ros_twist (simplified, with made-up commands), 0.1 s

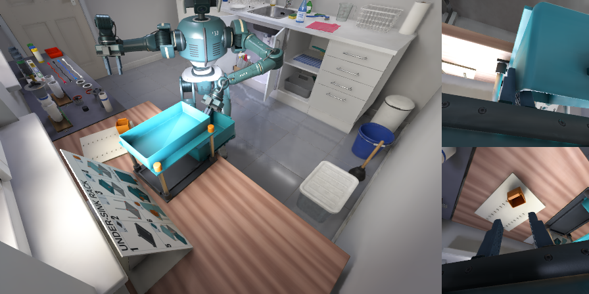R 303 -466 282, 33 -5 -94, 15 99 0, 42. L 486 -62 74, 45 -56 -70, 78 63 0, 3. Base. Camera 1347 -130 742, -69 13 -71, 18 98 0

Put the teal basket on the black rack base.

right_twist: {linear: {x: 0.000, y: 0.000, z: 0.000}, angular: {x: 0.00, y: 0.00, z: 0.00}}
right_gripper: {position: 0.042}
left_twist: {linear: {x: 0.014, y: -0.019, z: 0.006}, angular: {x: 0.00, y: 0.00, z: 0.00}}
left_gripper: {position: 0.000}
cmd_vel: {linear: {x: 0.000, y: 0.000}, angular: {z: 0.00}}
